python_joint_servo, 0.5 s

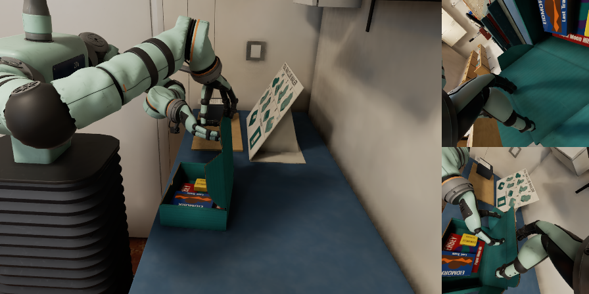R joints 79 68 -49 104 120 -83 27, 502 -166 1124, -2 -1 -100, 62 79 -2, 72, tips 13 -3 104, 17 82 105, 4 81 105. L joints 63 24 -64 113 10 -72 5, 510 -88 1060, 99 4 -15, -4 100 1, 71, tips 12 2 104, 18 -81 106, 4 -81 105. Torso joints 269. Base. Camera 533 -883 1382, -2 91 -42, 100 4 2
right.servo_j([1.372, 1.191, -0.853, 1.823, 2.087, -1.449, 0.467])
right.gripper.move(0.072)
right.move_thumb(0.013, -0.003, 0.104)
right.move_index(0.017, 0.082, 0.105)
right.move_middle(0.004, 0.081, 0.105)
left.servo_j([1.096, 0.423, -1.109, 1.977, 0.169, -1.253, 0.092])
left.gripper.move(0.071)
left.move_thumb(0.012, 0.002, 0.104)
left.move_index(0.018, -0.081, 0.106)
left.move_middle(0.004, -0.081, 0.105)
torso.move(0.269)
base.move(0.000, 0.000, 0.000)

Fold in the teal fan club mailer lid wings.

right.servo_j([1.324, 1.239, -0.851, 1.942, 2.055, -1.403, 0.519])
right.gripper.move(0.070)
right.move_index(0.018, 0.079, 0.105)
left.servo_j([1.087, 0.425, -1.118, 1.958, 0.145, -1.225, 0.096])
left.gripper.move(0.070)
left.move_thumb(0.013, 0.003, 0.104)
left.move_index(0.018, -0.081, 0.105)
